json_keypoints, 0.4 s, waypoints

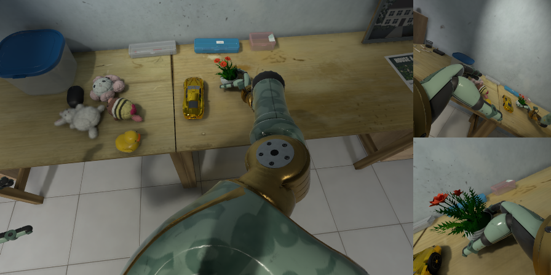R 383 -547 787, 91 10 -41, 11 -99 0, 81, tips 13 -9 104, 18 87 105, 3 88 106. L 379 105 1037, -17 -95 -26, -98 18 -3, 81, tips 12 11 103, 17 -89 104, 4 -89 105. Camera 95 -51 1397, 28 -36 -89, -78 -63 0
{"right": {"points": [273.6, -558.7, 836.4, 377.0, -496.7, 787.4, 388.1, -596.7, 787.6], "thumb": [12.7, -8.8, 103.8], "index": [17.7, 86.6, 104.6], "middle": [3.4, 87.7, 105.7]}, "left": {"points": [399.8, 219.4, 1067.7, 330.0, 114.5, 1035.1, 428.9, 96.0, 1038.6], "thumb": [12.3, 11.0, 102.9], "index": [17.5, -89.0, 103.9], "middle": [3.6, -89.3, 104.9]}}

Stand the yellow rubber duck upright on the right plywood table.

{"right": {"points": [266.3, -560.1, 838.4, 369.6, -498.2, 789.4, 380.7, -598.2, 789.6], "thumb": [12.8, -10.9, 103.1], "index": [17.7, 88.9, 104.0], "middle": [3.4, 90.1, 105.5]}, "left": {"points": [399.9, 219.3, 1067.6, 330.1, 114.4, 1035.0, 429.0, 95.9, 1038.5], "index": [17.4, -89.1, 103.8], "middle": [3.6, -89.4, 104.9]}}
